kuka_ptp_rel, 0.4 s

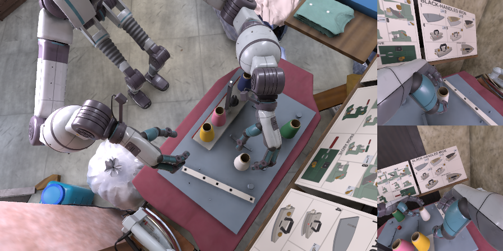R joints 74 52 -8 116 60 -77 72, 779 -311 1020, 30 66 -69, 91 -41 0, 55, tips 21 20 153, 34 95 155, 9 96 155. L joints 106 13 -55 71 62 -57 50, 956 -165 916, -8 -63 -77, -99 16 -2, 57, tips 21 -19 153, 34 -97 154, 9 -97 155. Torso joints 277. Base. Camera 977 -396 1736, -28 20 -94, 74 67 -8

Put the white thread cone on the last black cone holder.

R: GRIP(54.9)
L: PTP_REL {A1 3.81, A2 -3.09, A3 -2.34, A4 -6.84, A5 4.48, A6 -4.82, A7 -14.00}
L: GRIP(57.2)
